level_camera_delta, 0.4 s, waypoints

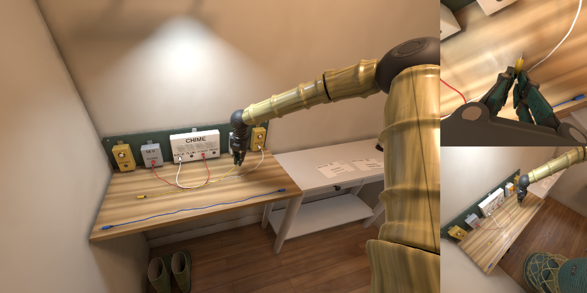R 95 547 679, 4 100 9, 89 0 -45, 11. Camera 638, 0 57 82, 100 0 0

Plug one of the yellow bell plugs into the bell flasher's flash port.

R521504537500443500489
